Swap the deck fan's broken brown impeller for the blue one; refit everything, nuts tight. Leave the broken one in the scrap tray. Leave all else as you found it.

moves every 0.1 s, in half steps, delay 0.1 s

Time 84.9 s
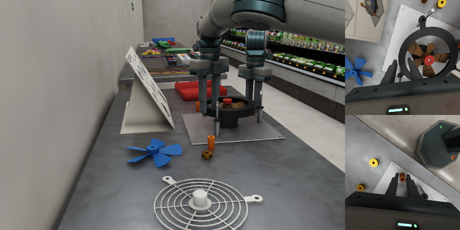C519 R578587514500600500552500414038e615495586 L531574478500600500584500555038e548491395

hold
R502486500
R502466500
R500442502500508500500
R501424504500520500500
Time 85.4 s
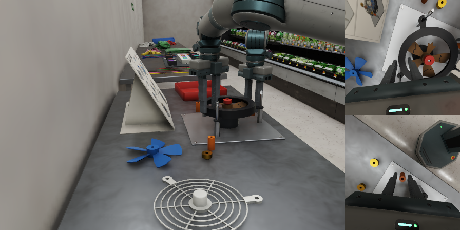C519 R578584514500600500552500414038e616493586 L531574478500600500584500555038e548491395

R500422514500548500509
R501434526500584500500e533454508
R499450538500616500500e537458511
R498462544500636500500e539464513 L500500500
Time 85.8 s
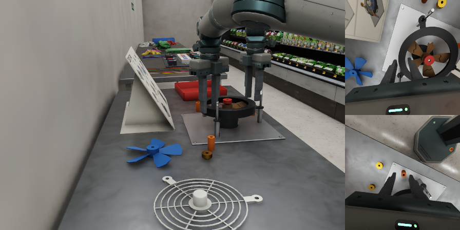C519 R578573517500600500523500403047e622485588 L531574478500600500584500555038e548491395

R498470548500648500500e539468513
R500472548502652500500 L500500500
R500472548502654500500 L500498500500498500462
R498472548500654500500e537470509
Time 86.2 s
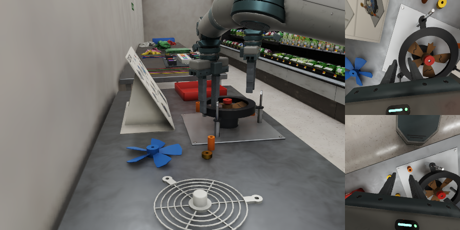C519 R577568525500600500444500417047e629480591 L531574478500600500583500555036e547492395

R498474548500652500500e535470507
R498476546500646500500e534470504 L502498498500500500500
R499478540500628500500
R500482530500598500500
